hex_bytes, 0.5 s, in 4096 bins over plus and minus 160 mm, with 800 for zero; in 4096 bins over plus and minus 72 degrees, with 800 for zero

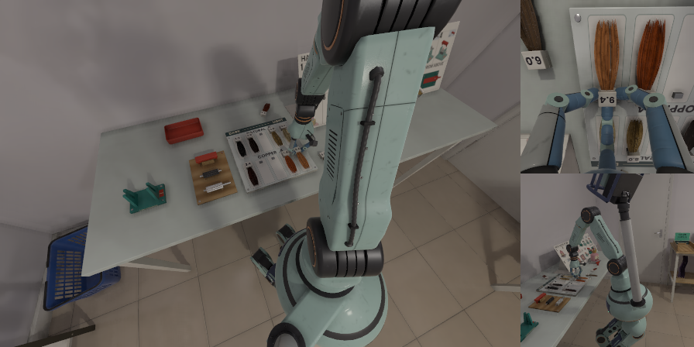R 153 569 467, 3 100 -6, -98 4 17, 20, tips 0 -21 145, 18 10 145, -11 6 143. Base. Camera 598, 0 85 52, 100 0 0

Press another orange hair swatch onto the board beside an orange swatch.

80C7FB743800800800F887F381C7EE7D97F27EF81D7F17EF800800800
